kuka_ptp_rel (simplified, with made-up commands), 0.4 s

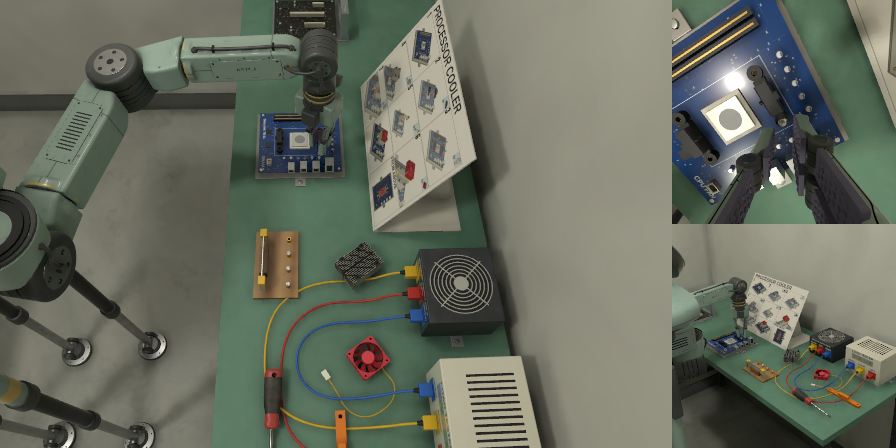R joints -79 96 86 81 -95 -95 117, 691 361 861, 0 0 -100, 87 -50 0, 16. Torso joints 613. Camera 668 -338 1745, 5 48 -87, 100 -4 3

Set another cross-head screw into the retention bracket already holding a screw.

PTP_REL {A1 -2.83, A2 2.74, A3 -2.37, A4 16.47, A5 -4.29, A6 0.03, A7 -24.62}
GRIP(18.4)
